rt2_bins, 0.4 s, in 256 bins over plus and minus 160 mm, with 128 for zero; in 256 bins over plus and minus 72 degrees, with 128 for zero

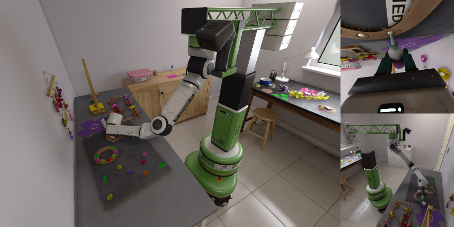R 772 -468 53, 13 -80 -59, 99 16 0, 33. Base. Camera 945 530 727, -51 -66 -55, -78 62 -2

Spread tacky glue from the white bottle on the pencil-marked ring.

0 128 128 134 128 128 128 182 128 128 128
